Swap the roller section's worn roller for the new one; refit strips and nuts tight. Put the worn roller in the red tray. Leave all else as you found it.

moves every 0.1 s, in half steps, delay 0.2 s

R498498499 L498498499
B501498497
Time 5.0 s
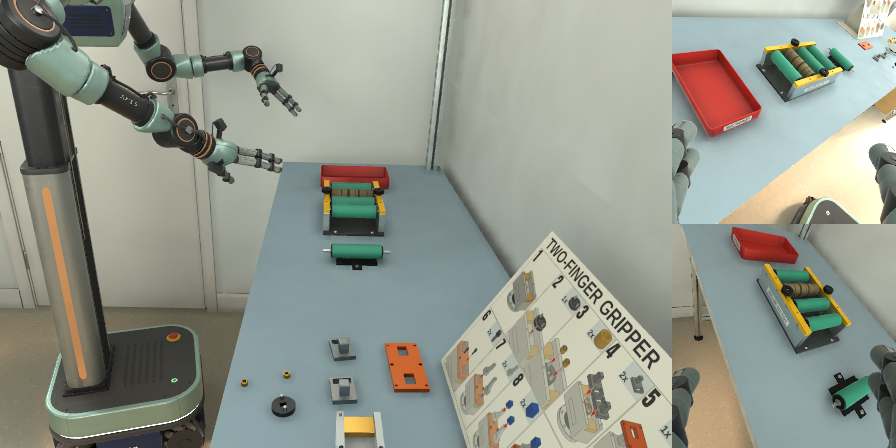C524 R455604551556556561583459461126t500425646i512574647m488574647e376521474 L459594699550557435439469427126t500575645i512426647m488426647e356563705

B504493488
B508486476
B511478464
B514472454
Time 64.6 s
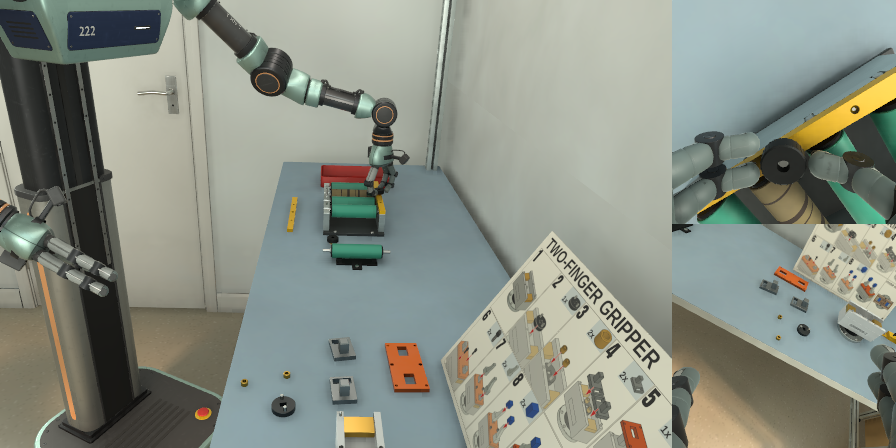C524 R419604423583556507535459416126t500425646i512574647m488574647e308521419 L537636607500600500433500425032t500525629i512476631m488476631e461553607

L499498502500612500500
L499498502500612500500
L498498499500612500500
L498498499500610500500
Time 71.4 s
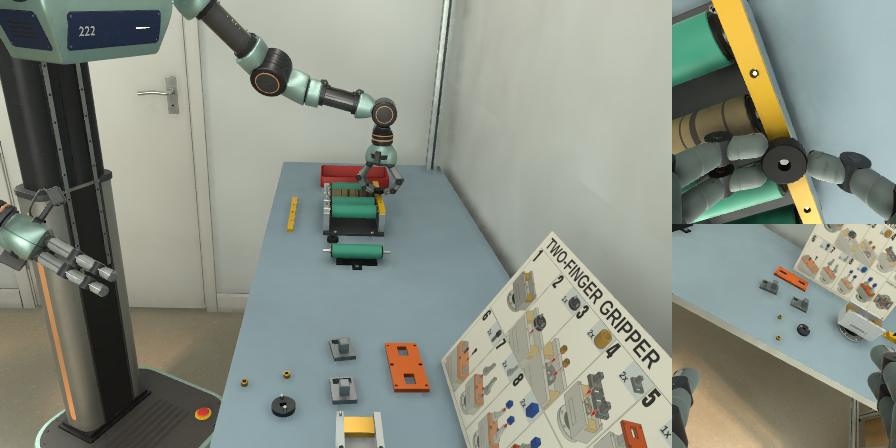C524 R419604423583556507535459416126t500425646i512574647m488574647e308521419 L537635607500600500590500456026t500524629i512481630m488481631e461553607

L498498501500612500500i500498500m500498500
L498498499500612500500
L498498499500610500500i500499500m500499500
L500498500501608498500
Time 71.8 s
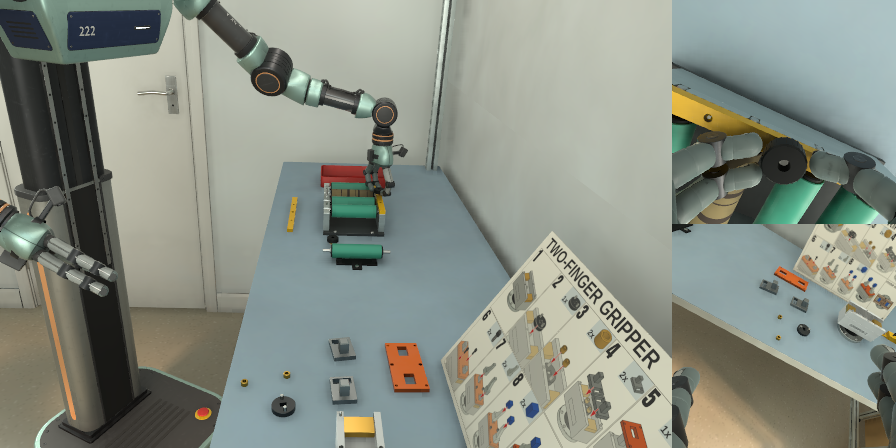C524 R419604423583556507535459416126t500425646i512574647m488574647e308521419 L537635607500600500530500405032t500526629i512477631m488477631e461553607

L499498502501610498500
L498498501500610500500
L498498501500610500500
L498498501500612500500
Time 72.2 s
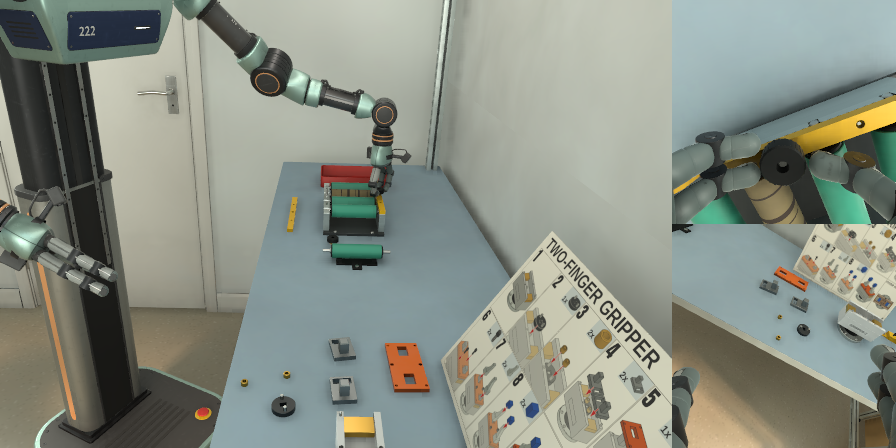C524 R419604422583556507535459416126t500425646i512574647m488574647e308521419 L537635607501600500450501414032t500526629i512476631m488476631e461553607

L498498501500610500500
L498498501500610500500
L499498502500610500500
L499498502500610500500
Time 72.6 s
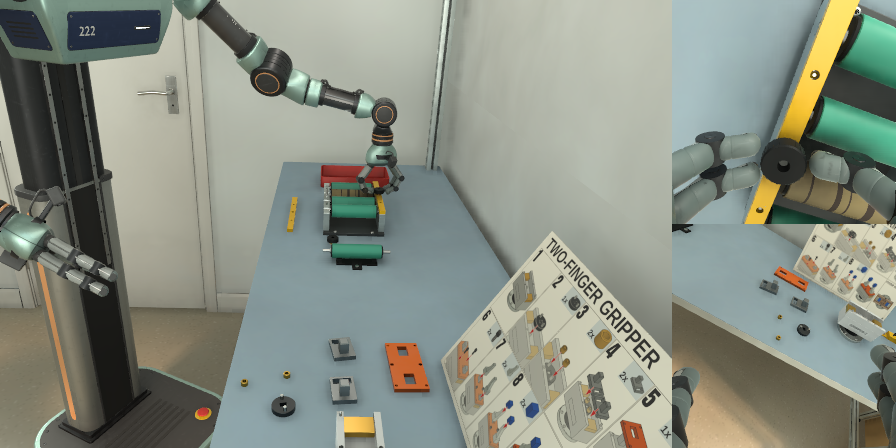C524 R419604423583556507535459416126t500425646i512574647m488574647e308521419 L537635607500600500402500479032t500526629i512476631m488476631e461553608

L498498499500610500500
L498498499500612500500
L498498499500612500500
L498498501501610498500
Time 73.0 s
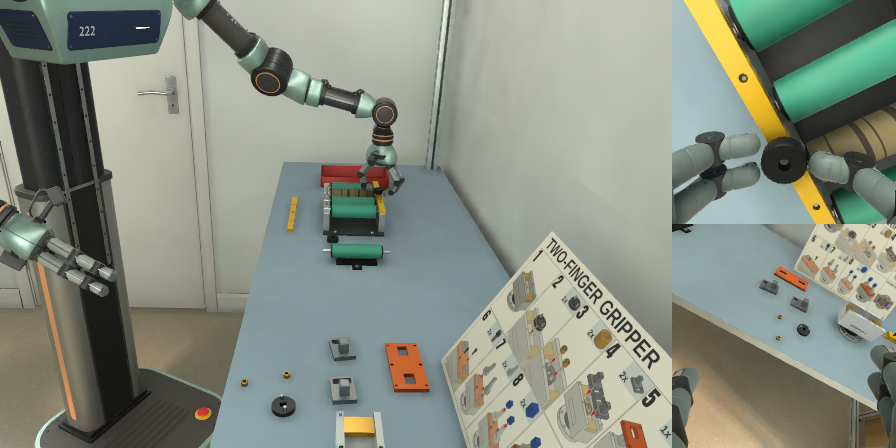C524 R419604423583556507535459416126t500425646i512574647m488574647e308521419 L537635607500600500418500558032t500526629i512476631m488476631e461553607

L498498501501612498500
L498498501500610500500
L500498500500610500500
L498498499500612500500
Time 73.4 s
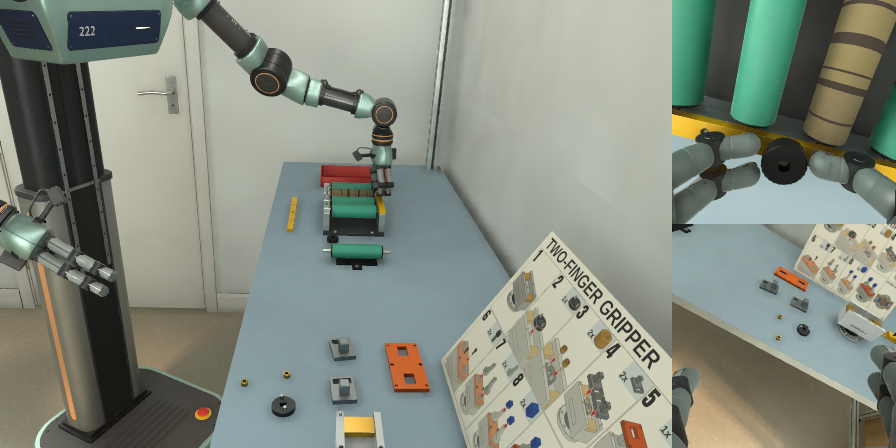C524 R419604422583556507535459416126t500425646i512574647m488574647e308521419 L537635607501600500488500599032t500526629i512476631m488476631e461553608

L498498501500612500500
L498498501501610498500
L499498502501612498500
L498498501502604501500
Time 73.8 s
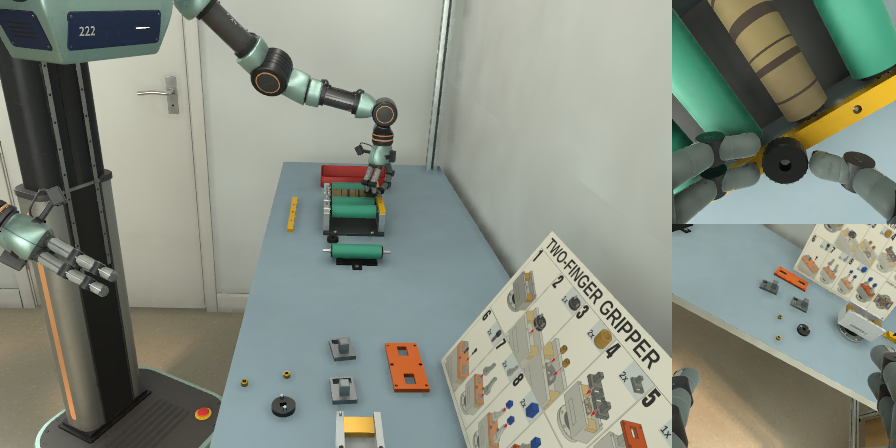C524 R419604422583556507535459416126t500425646i512574647m488574647e308521419 L537635607500600500565500576032t500526629i512476631m488476631e461553607

L498498499500564500500
L498498499500524500500
hold
hold
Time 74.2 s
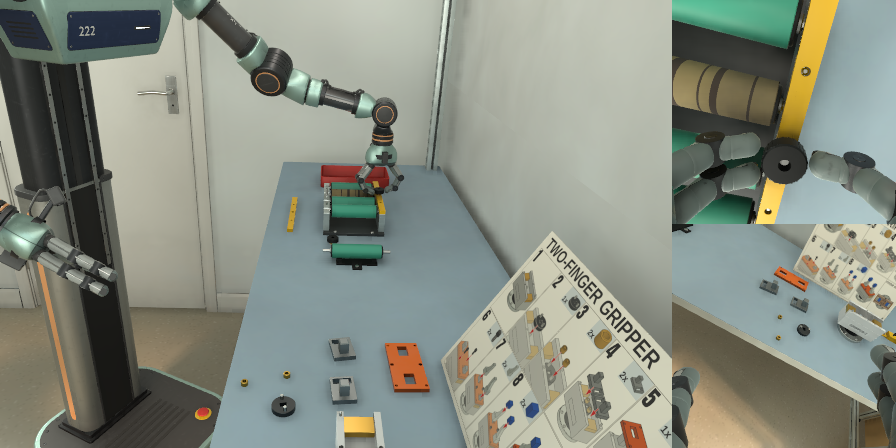C524 R419604423583556507535459416126t500425646i512574647m488574647e308521419 L537635607500600500599500517032t500526629i512476631m488476631e461553607

L499498502500498500500t500495501i500504500m500504500
L499498502500496500500t500494501i500505500m500505500
L498498499500494500500i500505500m500505500
L498498499500494500500t500501500i500505500m500505500
